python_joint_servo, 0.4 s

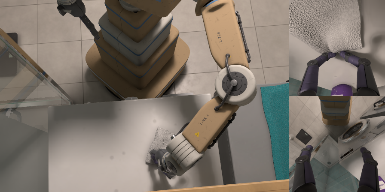R joints 122 -14 -92 90 -80 30 106, 283 26 1068, 0 0 -100, 0 100 0, 126, tips 0 -74 146, 0 74 147. L joints 93 57 -116 66 -57 17 2, 449 493 871, 17 -15 -97, 21 97 -11, 8, tips 0 15 143, 0 -9 141. Torso joints 524. Camera 495 472 1935, -18 -15 -97, -65 76 0
right.servo_j([2.122, -0.239, -1.601, 1.572, -1.401, 0.520, 1.848])
right.gripper.move(0.126)
right.move_thumb(0.000, -0.074, 0.146)
right.move_index(0.000, 0.074, 0.147)
left.servo_j([1.629, 1.001, -2.016, 1.159, -0.997, 0.293, 0.034])
left.gripper.move(0.008)
left.move_thumb(0.000, 0.015, 0.143)
left.move_index(0.000, -0.009, 0.141)
torso.move(0.524)

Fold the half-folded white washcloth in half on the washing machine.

left.servo_j([1.628, 0.993, -2.023, 1.135, -0.996, 0.318, 0.006])
left.gripper.move(0.018)
left.move_thumb(0.000, 0.019, 0.146)
left.move_index(0.000, -0.017, 0.146)
